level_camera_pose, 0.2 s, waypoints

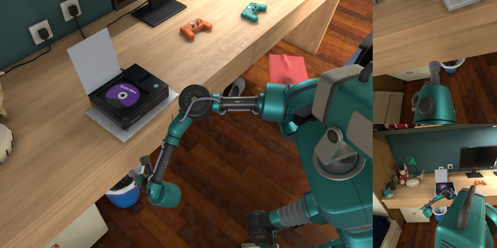R -168 915 502, -68 41 61, 67 0 74, 40. Camera 1026, 1 79 61, 100 -2 0
R458729376432541561567500574040

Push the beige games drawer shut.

done
